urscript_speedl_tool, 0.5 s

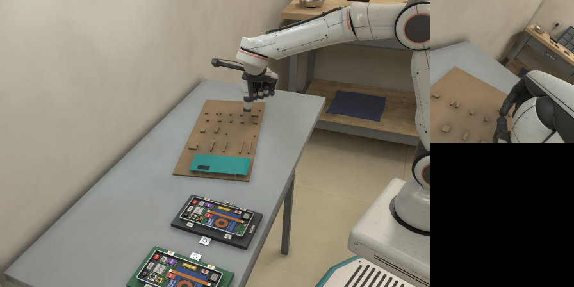R 78 670 1164, -9 100 2, 28 0 96, 0, tips 24 54 155, 26 79 157, 9 62 98, -14 58 87, -30 57 79. Base. Camera 706, -3 57 82, 100 5 0

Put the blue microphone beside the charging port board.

speedl(in_tool([-0.035, -0.219, -0.035, -0.01, 0.01, 0.08]), a=5)
rq_move(255)
set_thumb([0.000, 0.000, 0.000])
set_index([0.000, 0.000, 0.000])
set_middle([0.000, 0.000, 0.000])
set_ring([0.000, 0.000, 0.000])
set_little([0.000, 0.000, 0.000])
set_base([0.000, 0.000, 0.000])
